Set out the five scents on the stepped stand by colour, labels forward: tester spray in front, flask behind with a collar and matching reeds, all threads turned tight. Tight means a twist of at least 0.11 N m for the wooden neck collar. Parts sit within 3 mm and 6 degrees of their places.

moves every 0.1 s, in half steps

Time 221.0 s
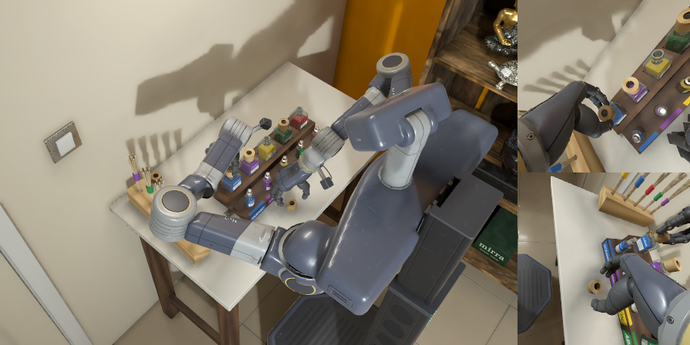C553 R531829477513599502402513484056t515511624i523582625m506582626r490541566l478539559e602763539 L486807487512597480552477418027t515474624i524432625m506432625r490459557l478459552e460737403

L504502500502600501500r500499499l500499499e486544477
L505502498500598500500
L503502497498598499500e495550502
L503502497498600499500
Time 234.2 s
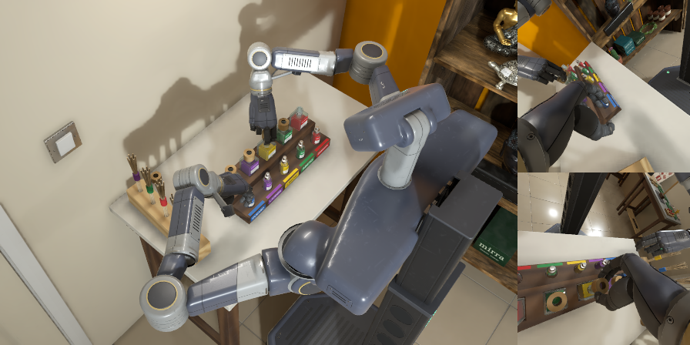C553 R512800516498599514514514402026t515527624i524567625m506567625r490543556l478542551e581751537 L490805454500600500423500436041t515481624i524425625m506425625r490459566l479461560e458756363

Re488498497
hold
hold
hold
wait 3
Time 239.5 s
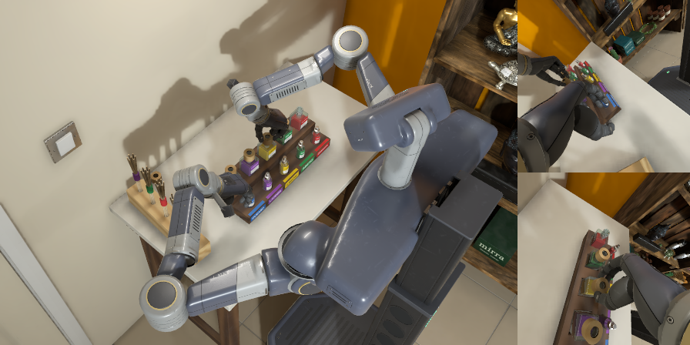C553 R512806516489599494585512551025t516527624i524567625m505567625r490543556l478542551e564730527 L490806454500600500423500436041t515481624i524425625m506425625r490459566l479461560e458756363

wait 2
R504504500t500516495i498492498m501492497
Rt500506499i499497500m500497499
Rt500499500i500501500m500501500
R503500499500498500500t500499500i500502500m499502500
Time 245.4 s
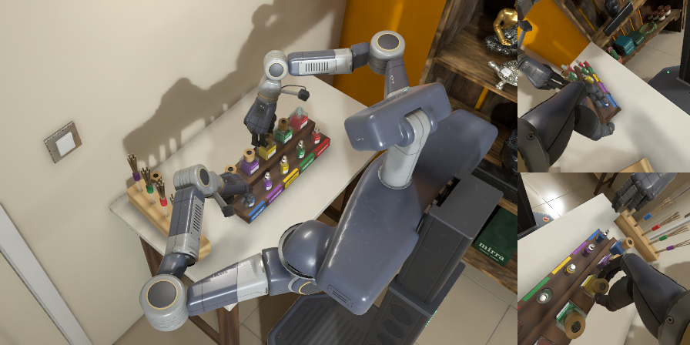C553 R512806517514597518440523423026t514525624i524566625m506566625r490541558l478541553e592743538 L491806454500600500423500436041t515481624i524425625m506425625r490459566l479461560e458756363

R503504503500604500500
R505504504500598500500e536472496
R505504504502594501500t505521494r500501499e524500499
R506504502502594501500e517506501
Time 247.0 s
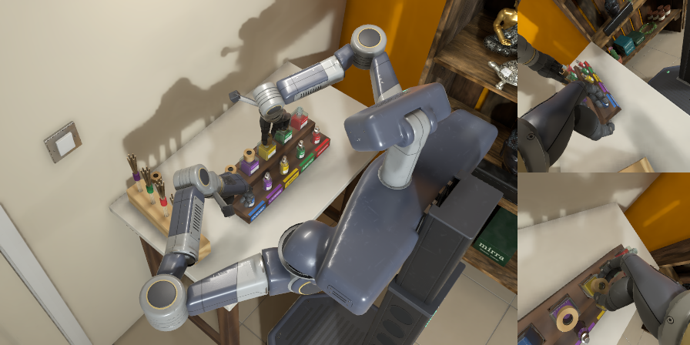C553 R512807517491597479534522591026t516525624i524567625m506566625r490543556l478542551e578735534 L491806454500600500423500436041t515481624i524425625m506425625r490459566l479461560e458756364

Rt502521494m500491497
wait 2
Rt501512497i499493498m500495498
R503504497t500501500i500499500m500499500
R503502497t500499500i500501500m500501500
R503500497499496497500t500497500i500503500m500503500
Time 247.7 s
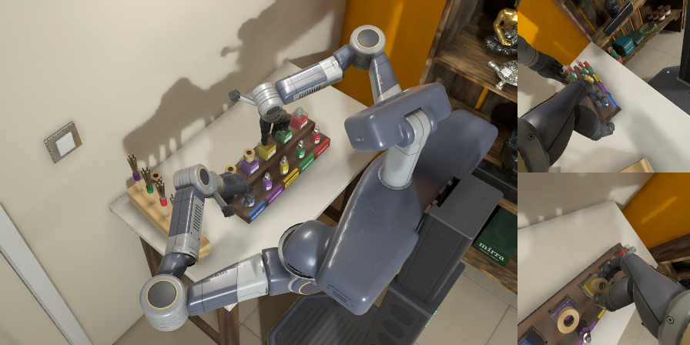C553 R513807517491597479536522591029t516523624i525568625m506567625r490543556l478542551e577735534 L491806454500600500423500436041t515481624i524425625m506425625r490459566l479461560e458756363

R501498498499482497500t500497500i500504500m500504500
R501498498500462500500t500494500i500507500m500507500r500499502l500499501
R500498500500434500500t500496500i499506500m500506500r500499504l500498504e532492507
R498498499500408500500i499504500m500505500l501497504
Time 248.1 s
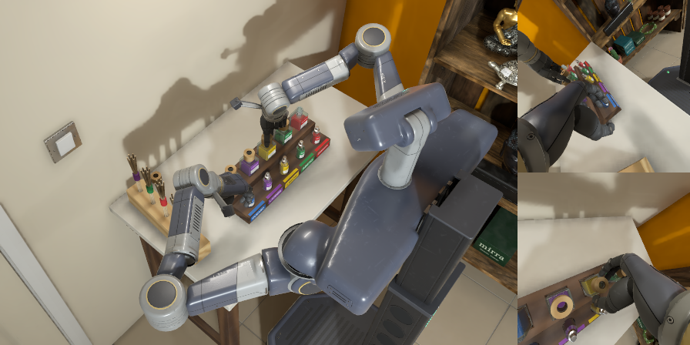C553 R512807517501597477499523597041t516518624i524576625m506574625r490541559l478540553e580735535 L491806454500600500423500436041t515481624i524425625m506425625r490459566l479461560e458755363

R498500499500398500500t499499500i499501500r500499506l501499505e558500512
R499500497499396502500
R499498497499394502500r500499505l500500503e559518510
R500498496500394500500r500500502
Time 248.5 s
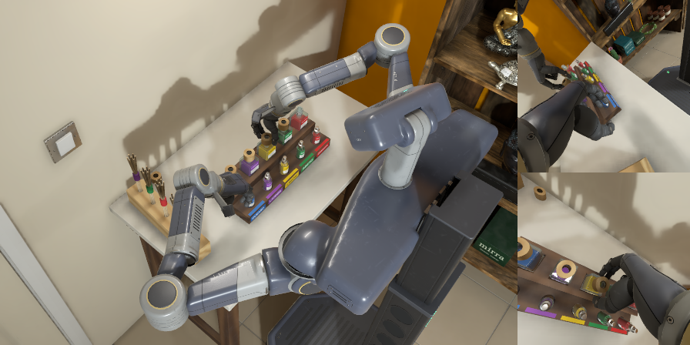C553 R512807517517597484429523566043t515518624i523576625m506576625r490540565l479539558e594736537 L491805454500600500423500436041t515481624i524425625m506425625r490459566l479461560e458756363

R500500496500398500500r500500502l500500502e541530507
R499500497500400500500
R500498496499402502500e524540506
R502498496499404502500
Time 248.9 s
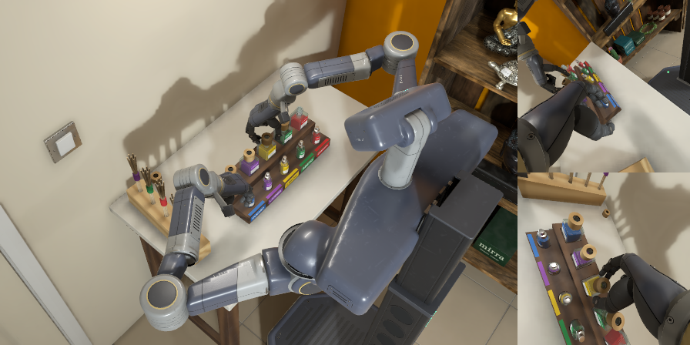C553 R512807516523597500403523499043t515518624i523576625m506576625r490540566l478539559e601744539 L491806454500600500423500436041t515481624i524425625m506425625r490459566l479461560e458756363

R503498497502402501500
R504500495502398501500e477540503 Le499502502
R502500494500396500500
R502500494500394500500e452526499
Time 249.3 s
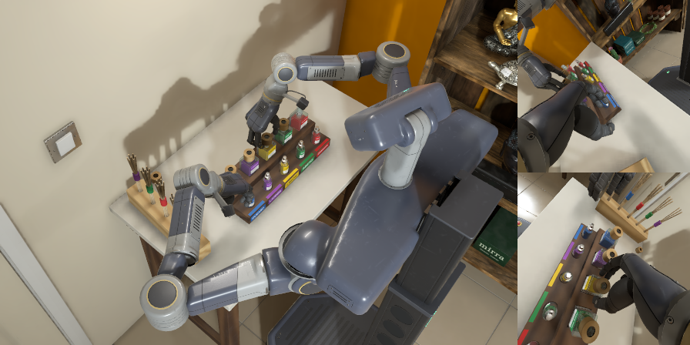C553 R512807516516597516431522431043t515518624i523576625m506576625r490540566l478539559e597753539 L491806454500600500423500436041t515481624i524425625m506425625r490459566l479461560e458756364

R503500497500394500500
R505498498500394500500e440510494
R505498498502392501500
R504500500502392501500e437496489
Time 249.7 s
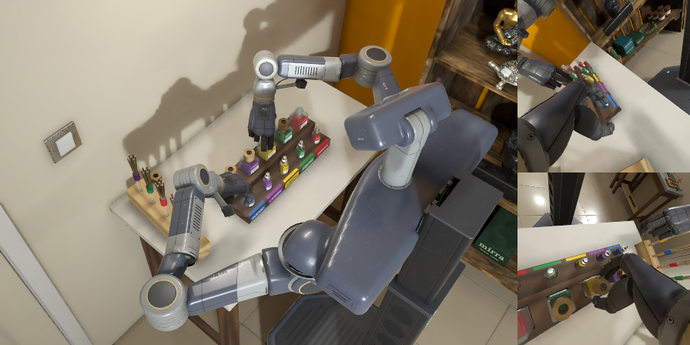C553 R512807516499597523504523403043t515518624i523576625m506576625r490540566l478539559e585756538 L491806454500600500423500436041t515481624i524425625m506425625r490459566l479461560e458756363

R504500500500394500500
R504498500500396500500e447476486 Le499500502
R504498500500412500500e460458487
R502498501500438500500e474454489
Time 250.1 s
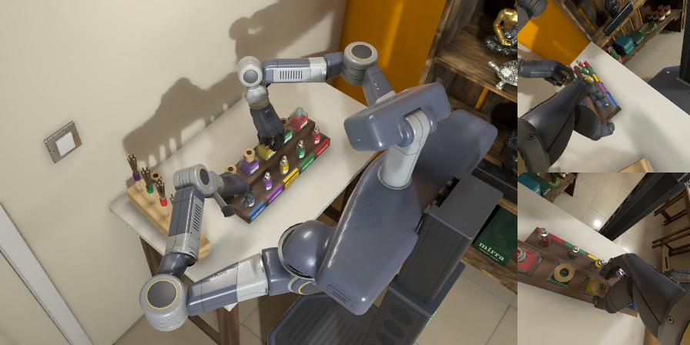C553 R512807516485597516567522429043t515518624i523576625m506576625r490540566l478539559e574751535 L491806454500600500423500436041t515481624i524425625m506425625r490459566l479461560e458756363

R502500501500464500500e480468491
hold
hold
hold
hold
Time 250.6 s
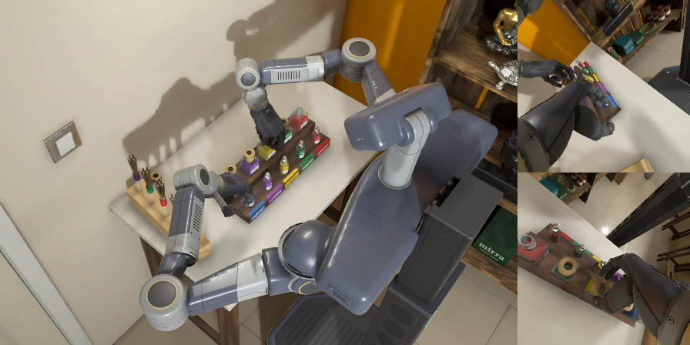C553 R512807517483598514574522436043t515518624i523576625m506576625r490540566l478539559e573746534 L491806454500600500423500436041t515481624i524425625m506425625r490459566l479461560e458756363

Rt500505500i500495500m500496500
hold
Rt500505500i500495500m500496500
Rt500504500i500495500m500496500
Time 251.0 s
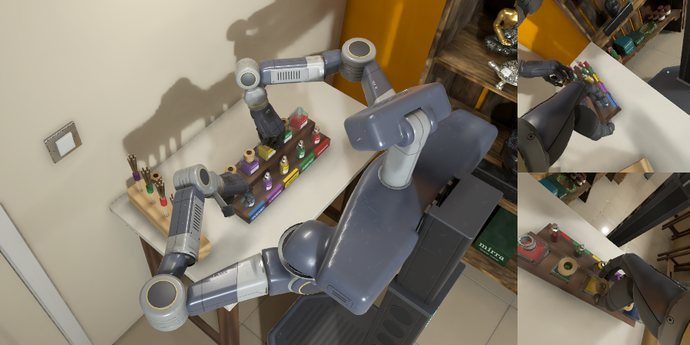C553 R512807516483598515574522436034t515522624i523571625m506571625r490540566l478539559e573746534 L491806454500600500423500436041t515481624i524425625m506425625r490459566l479461560e458756363

Rt500504500i500495500m500496500
Rt500499500i500495500m500496500
Ri500499500m500496501
Rm500496501
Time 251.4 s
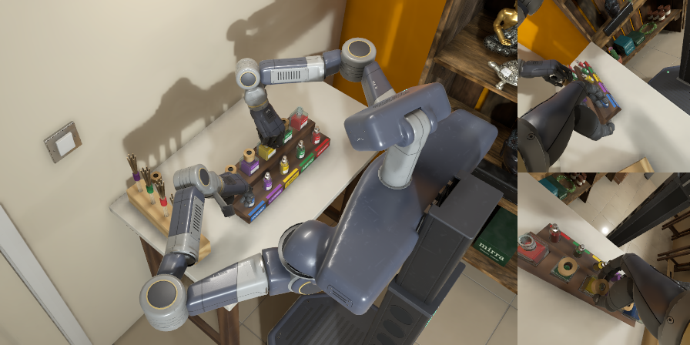C553 R512807516483598514574522436031t515521625i524567626m506567626r490540566l478539559e573746534 L491806454500600500423500436041t515481624i524425625m506425625r490459566l479461560e458756363

Rm500495500
Rt501509499i500495499m500497499
Rt501516497i499492498m500495497r500500497l500500497
Rt501514497m500496497l501500497
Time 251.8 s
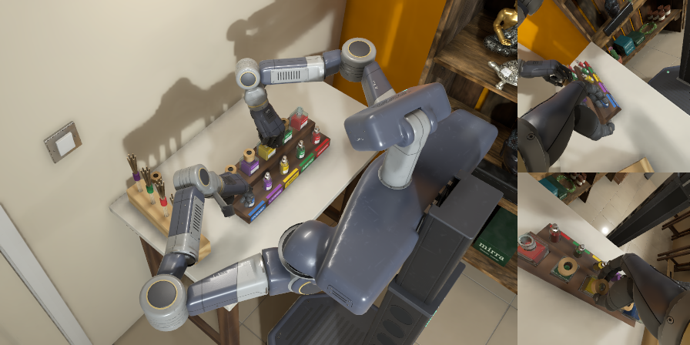C553 R512807517483598514574522436027t515524624i524566625m506566625r490540564l478539558e573746534 L491806454500600500423500436041t515481624i524425625m506425625r490459566l479461560e458756363

R501498498500508500500t501514496i499493498m500494497
R501498498502526501500t501515496i499492498m500493497r500500497l501501498
R501500498502552501500t501514497l500500498e521504507
R501500498500580500500r500500497l500500498
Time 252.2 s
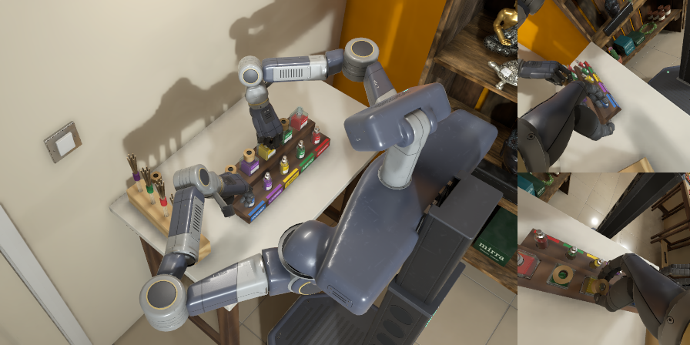C553 R512807516488597519552523418027t515524624i524565625m506566625r491540561l479540555e575747535 L491806454500600500423500436041t515481624i524425625m506425625r490459566l479461560e458756363

R498500499500598500500i499493498r499500497l500500498e545502513
R497502501501606503500
R497502501502608501500t502516496i499493498r500501497l500501498e558496512
R499502502500608500500t503518496i499491498m499491497r500501498l500501498e560484508
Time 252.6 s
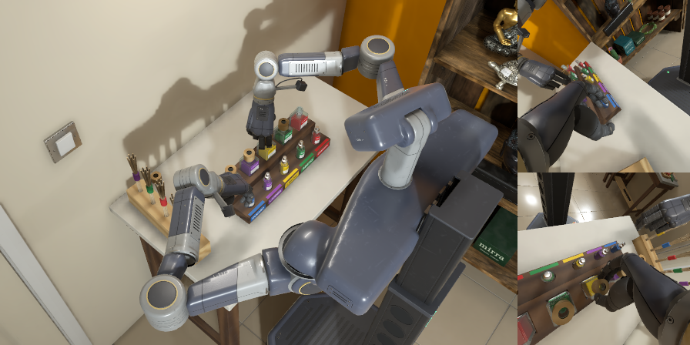C553 R512807516506597522476523406027t514524624i524565625m506566625r490541558l478541553e586747538 L491806454500600500423500436041t515481624i524425625m506425625r490459566l479461560e458756363

R500502504502606501500t503520495
R500502504502606501500t503521494i498490497m500490496r500501499l500501499e552470500
R502502505502604501500
R505502504500598500500t504520494r500501499e536472496
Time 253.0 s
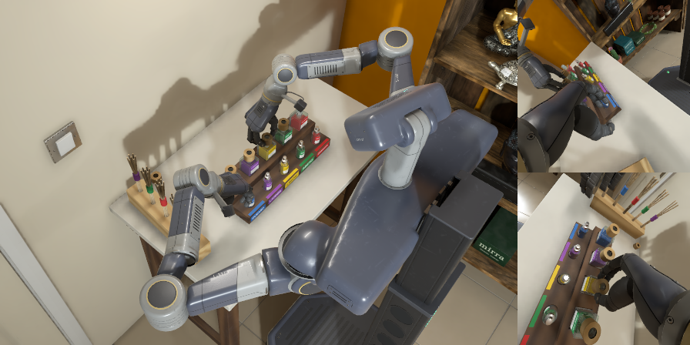C553 R512807517520597511416522451026t514525624i524565625m506567625r490542557l478542551e597740538 L491806454500600500423500436041t515481624i524425625m506425625r490459566l479461560e458756363

R505502504500594500500e529494499
R506502502503592499500e513508501
R506502502503592499500e502504501
R506502502501594498500e491496501
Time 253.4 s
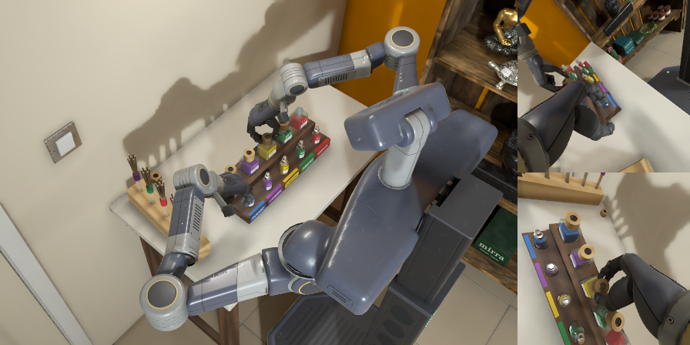C553 R512807517521598495404522518026t515525624i524566625m506567625r490542556l478542551e601740538 L491806454500600500423500436041t515481624i524425625m506425625r490459566l479461560e458756363

R508502501501596498500
R508504501501600498500e460486496
R509504499501604498500
R510504498502606496500
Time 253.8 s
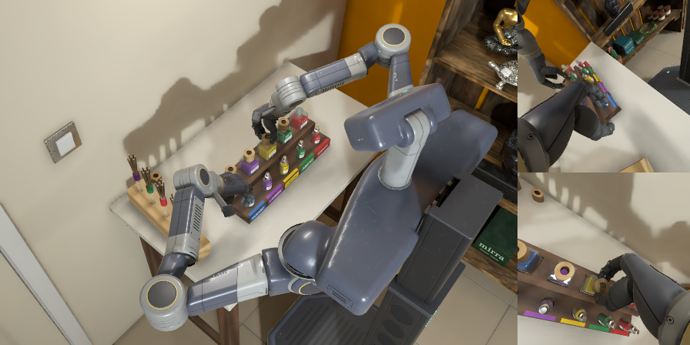C553 R512807517511598481445522580026t515525624i524566625m506567625r490542556l478542551e594737537 L491806454500600500423500436041t515481624i524425625m506425625r490459566l479461560e458756363

R508504497500606496500e430494492
R508504497499606497500
R509504495501604498500e436502488
R509504495499584497500t507519495i498489497m499488496r499501499e449502487
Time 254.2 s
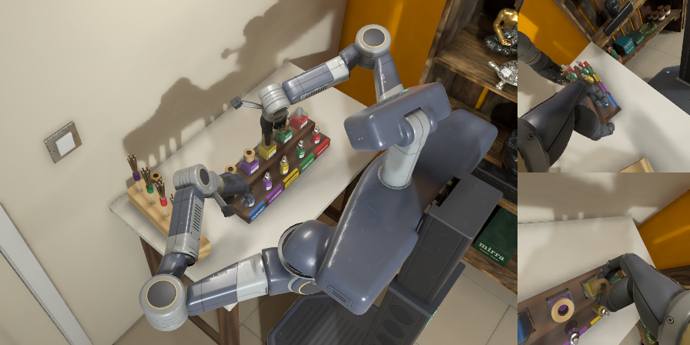C553 R512807517494598479517522596026t510526623i525566625m507567625r490542556l478542551e581736535 L490806454500600500423500436041t515481624i524425625m506425625r490459566l479461560e458755364

R509504495500556496500
R507502494499530497500t511519495i497488496
R504502495499512497500
hold
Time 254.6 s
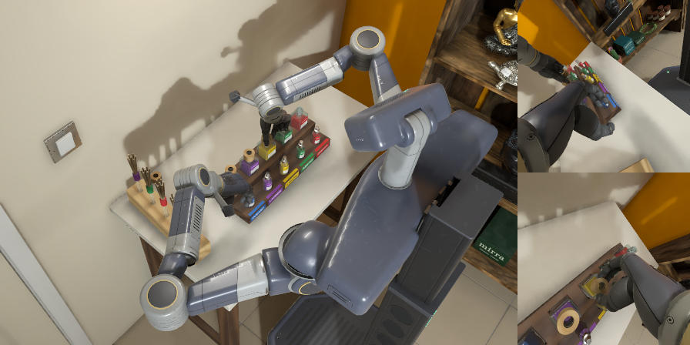C553 R513808517491598480536522591025t510526623i525566625m506565625r489543556l478542551e577736534 L491806454500600500423500436041t515481624i524425625m506425625r490459566l479461560e458756364

Rt512519495i497487496
Rt511516496i497489497m499492497
R502504496t505507499i499495499m500497499
Rt500499500i500501500m500501500
Rt500498500i500502500m501502500
R502500496t500497500i500503500m500504500
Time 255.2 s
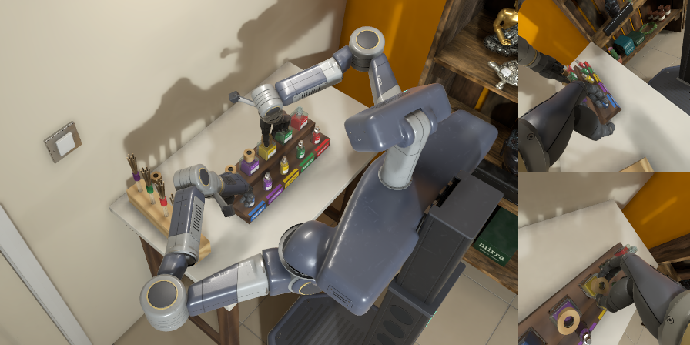C553 R513808517492598480536522591029t510524624i525569626m507567625r489543556l478542551e576737534 L491806454500600500423500436041t515481624i524425625m506425625r490459566l479461560e458756363

R502488496t500496500i500503500m500504500
R501474498t502492500i499509499m500510500r500499504l501498502
R503448499t503494501i499509500l500499503
R503418499t504496501i499506500m500506501r500498507l501498506
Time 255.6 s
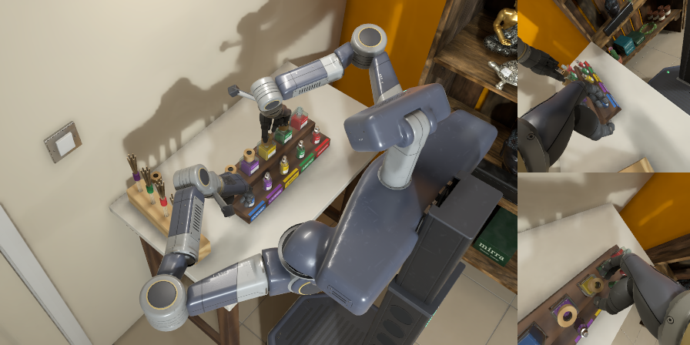C553 R513799517492598479536522591046t512517624i524578625m507576625r490542559l478540554e577734534 L491806454500600500423500436041t515481624i524425625m506425625r490459566l479461560e458756363

R503402499i500501500e509474495
R503398499t502499500i500499500r500500503l500500502e502498501
R503426499r500500502l500500502e497508503
R503466499r500500502
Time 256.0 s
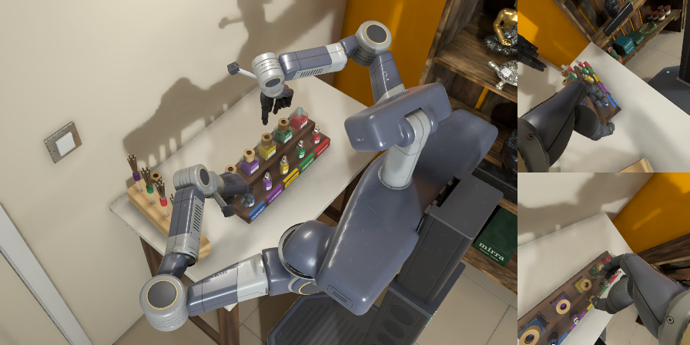C553 R513781517492597479536522591047t515516624i524578625m506577626r490541564l478540558e578731533 L491806454500600500423500436041t515481624i524425625m506425625r490459566l479461560e458755363

R500488500
Rr500500502l501500501
Rl501500501
hold
R503500499
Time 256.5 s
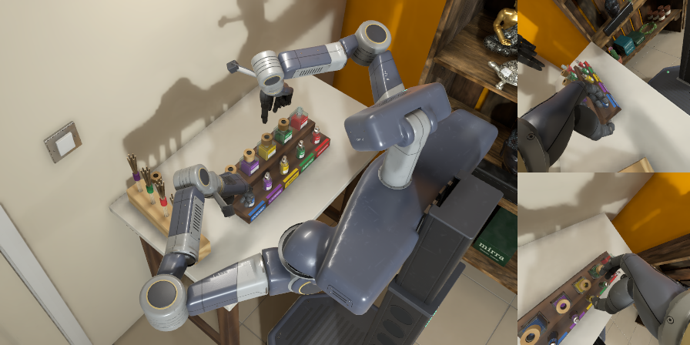C553 R513780517492598479536522591047t515516624i524578625m506577626r490541566l479539559e578731533 L491806454500600500423500436041t515481624i524425625m506425625r490459566l479461560e458756363

B494505500
B484514500
B473525499
B466532499
